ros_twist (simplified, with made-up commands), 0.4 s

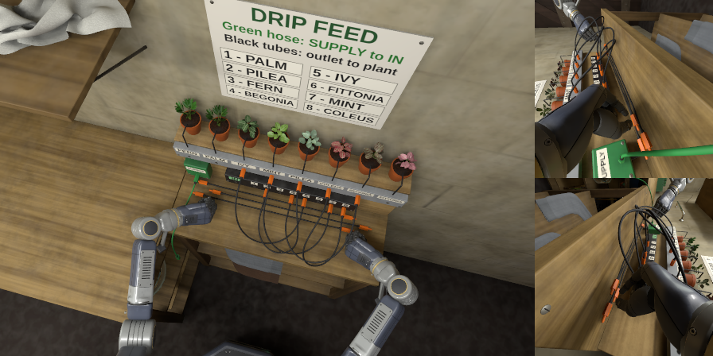R 677 -266 820, 79 1 -62, -1 100 0, 1, tips 15 35 124, 16 59 126, 6 43 74, -10 40 66, -21 39 60. L 668 233 820, 79 0 -62, -1 100 0, 1, tips 16 -35 124, 16 -59 126, 6 -43 74, -10 -40 66, -22 -39 59. Base. Camera 345 -47 1985, 36 9 -93, 25 -97 1

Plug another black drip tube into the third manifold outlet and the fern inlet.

right_twist: {linear: {x: 0.062, y: 0.053, z: -0.045}, angular: {x: 0.00, y: 0.00, z: 0.00}}
right_gripper: {position: 0.001}
right_thumb: {thumb_x: 0.000, thumb_y: 0.000, thumb_z: 0.000}
right_index: {index_x: 0.000, index_y: 0.000, index_z: 0.000}
right_middle: {middle_x: 0.000, middle_y: 0.000, middle_z: 0.000}
right_ring: {ring_x: 0.000, ring_y: 0.000, ring_z: 0.000}
right_little: {little_x: 0.000, little_y: 0.000, little_z: 0.000}
left_twist: {linear: {x: 0.063, y: 0.000, z: -0.050}, angular: {x: 0.00, y: 0.00, z: 0.00}}
left_gripper: {position: 0.001}
left_thumb: {thumb_x: 0.000, thumb_y: 0.000, thumb_z: 0.000}
left_index: {index_x: 0.000, index_y: 0.000, index_z: 0.000}
left_middle: {middle_x: 0.000, middle_y: 0.000, middle_z: 0.000}
left_ring: {ring_x: 0.000, ring_y: 0.000, ring_z: 0.000}
left_little: {little_x: 0.000, little_y: 0.000, little_z: 0.000}
cmd_vel: {linear: {x: 0.000, y: 0.000}, angular: {z: 0.000}}
